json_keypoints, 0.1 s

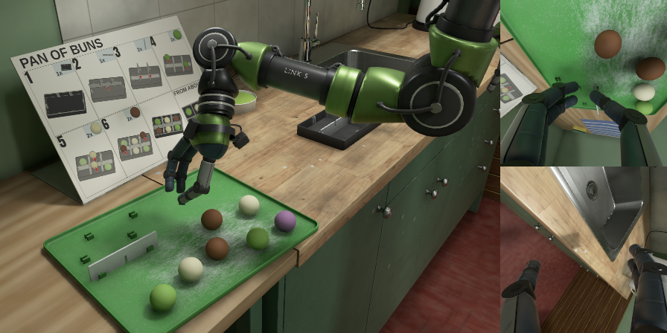R 508 -299 128, 63 -11 -77, 76 -13 64, 126, tips 0 -75 146, 12 74 147, -12 74 147. L 322 593 87, 11 46 -88, -99 -6 -15, 16, tips 0 17 145, 12 -16 146, -12 -16 146. Base. Camera -366 783 540, 78 -37 -50, -43 -90 -1
{"right": {"points": [432.1, -285.5, 220.3, 452.6, -289.2, 81.4, 563.0, -308.5, 175.0], "thumb": [0.0, -74.9, 145.6], "index": [11.5, 73.7, 146.7], "middle": [-11.5, 73.7, 146.7]}, "left": {"points": [309.1, 537.7, 192.5, 304.5, 591.8, 84.0, 339.9, 593.8, 89.4], "thumb": [0.0, 17.3, 145.1], "index": [11.5, -15.7, 146.2], "middle": [-11.5, -15.7, 146.5]}, "base": [0.0, 0.0, 0.000]}

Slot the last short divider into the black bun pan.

{"right": {"points": [432.1, -285.2, 220.4, 452.6, -289.0, 81.4, 563.0, -308.3, 175.1], "index": [11.5, 73.6, 146.8], "middle": [-11.5, 73.6, 146.8]}, "left": {"points": [292.6, 603.0, 188.0, 279.0, 654.0, 78.8, 313.8, 661.4, 83.9], "thumb": [0.0, 16.8, 144.9], "index": [11.5, -15.3, 146.2], "middle": [-11.5, -15.8, 146.4]}, "base": [0.0, 0.1, 0.000]}
